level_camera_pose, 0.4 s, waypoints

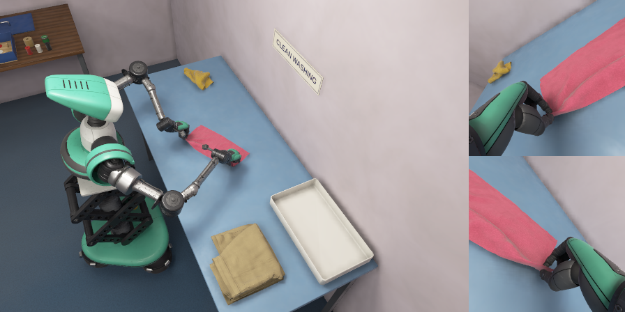R 12 1477 1161, 3 100 5, 57 -5 82, 0, tips 16 41 123, 16 56 124, 7 45 63, -10 43 56, -22 42 51. L -243 1476 1339, 3 100 4, -56 5 -82, 0, tips 15 -41 123, 17 -54 125, 7 -45 63, -10 -43 56, -22 -42 51. Base. Camera 2320, 2 77 63, 100 -2 0
R503869540503600505557495582000t500500500i500500500m500500500r500500500l500500500 L439869585503600504444505418000t500500500i500500500m500500500r500500500l500500500 B500500500

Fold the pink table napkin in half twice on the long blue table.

R498872533501600502557498582000t504528485i506471484m500500501l501499500 L434872577501600500444501417000t504471485i506531482m500501500l501501501
